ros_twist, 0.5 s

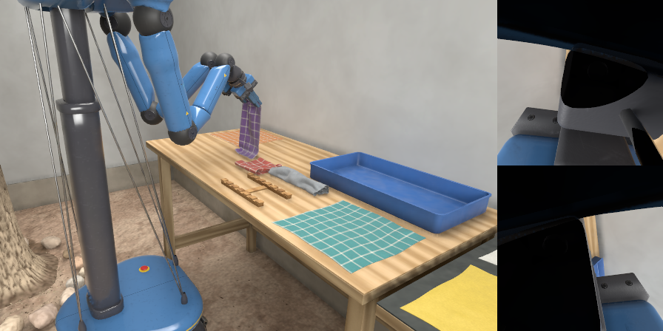R 542 -79 236, 69 3 -72, 72 -2 69, 3. L 539 19 240, 70 -4 -71, -71 -1 -70, 4. Base. Camera -301 -1316 478, 52 79 -32, 84 -54 1

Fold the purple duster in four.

right_twist: {linear: {x: 0.049, y: 0.000, z: -0.035}, angular: {x: 0.00, y: 0.10, z: 0.00}}
right_gripper: {position: 0.006}
left_twist: {linear: {x: 0.048, y: -0.001, z: -0.032}, angular: {x: 0.01, y: 0.10, z: 0.00}}
left_gripper: {position: 0.006}
cmd_vel: {linear: {x: 0.000, y: 0.000}, angular: {z: 0.000}}
